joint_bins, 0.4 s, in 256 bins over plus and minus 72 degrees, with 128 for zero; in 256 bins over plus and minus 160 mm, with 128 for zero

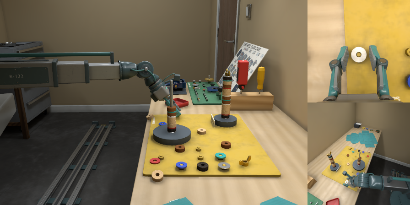R joints 1 87 95 103 -14 -53 24, 835 -60 33, 56 -20 -80, -34 -94 0, 42. Torso joints 554. Base. Camera 448 -1092 424, 25 92 -30, 96 -27 -3

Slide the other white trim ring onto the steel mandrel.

128 128 128 128 128 128 128 58 128 128 128 128
